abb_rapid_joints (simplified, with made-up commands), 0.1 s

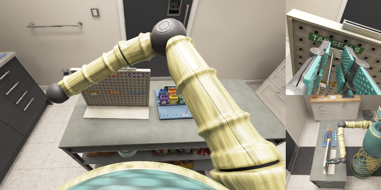R joints 106 -14 68 95 42 89 -61, 703 367 312, 91 1 -41, 1 -100 0, 22. Torso joints 762. Base. Camera 130 3 791, 69 2 -73, 3 -100 0
MoveAbsJ [106.1,-13.7,67.8,95.3,41.9,89.2,-61.1], v10, fine, tool0;
g_MoveTo 22.0;
Set_torso [762.2];
Set_base [0.0,0.0,0.0];

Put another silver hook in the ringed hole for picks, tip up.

MoveAbsJ [106.9,-13.9,68.5,96.9,42.7,90.6,-60.5], v80, fine, tool0;
